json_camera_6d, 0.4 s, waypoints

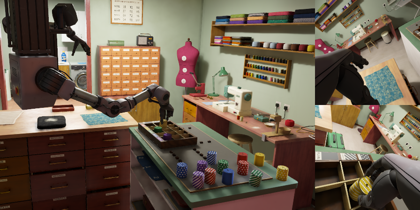R 39 103 1872, -7 97 25, 36 -21 91, 37, tips 15 20 124, 23 72 125, 5 71 125, -12 43 56, -28 41 51. L -538 -357 2068, -3 97 24, -82 11 -56, 96, tips 15 12 123, 26 -105 124, 5 -106 125, -16 -106 122, -40 -102 103. Base. Camera 1545, 3 -97 -24
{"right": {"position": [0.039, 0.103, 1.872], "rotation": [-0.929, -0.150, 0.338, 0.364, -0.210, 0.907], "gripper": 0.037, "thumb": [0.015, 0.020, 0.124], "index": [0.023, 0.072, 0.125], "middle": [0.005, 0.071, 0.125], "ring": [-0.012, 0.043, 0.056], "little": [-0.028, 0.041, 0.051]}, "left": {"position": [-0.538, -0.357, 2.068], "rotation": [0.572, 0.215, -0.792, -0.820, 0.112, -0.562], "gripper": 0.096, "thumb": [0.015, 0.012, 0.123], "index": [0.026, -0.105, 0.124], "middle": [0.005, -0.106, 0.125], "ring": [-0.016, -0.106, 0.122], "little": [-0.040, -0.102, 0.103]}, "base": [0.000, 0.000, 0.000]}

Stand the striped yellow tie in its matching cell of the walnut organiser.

{"right": {"position": [0.038, 0.126, 1.879], "rotation": [-0.928, -0.167, 0.334, 0.364, -0.213, 0.907], "gripper": 0.023, "thumb": [0.015, 0.021, 0.124], "index": [0.023, 0.072, 0.125], "middle": [0.005, 0.071, 0.125], "ring": [-0.012, 0.043, 0.056], "little": [-0.028, 0.041, 0.050]}, "left": {"position": [-0.538, -0.358, 2.068], "rotation": [0.572, 0.215, -0.792, -0.820, 0.112, -0.562], "gripper": 0.096, "thumb": [0.015, 0.012, 0.123], "index": [0.026, -0.105, 0.124], "middle": [0.005, -0.106, 0.125], "ring": [-0.016, -0.106, 0.122], "little": [-0.040, -0.102, 0.103]}, "base": [0.000, 0.000, 0.000]}
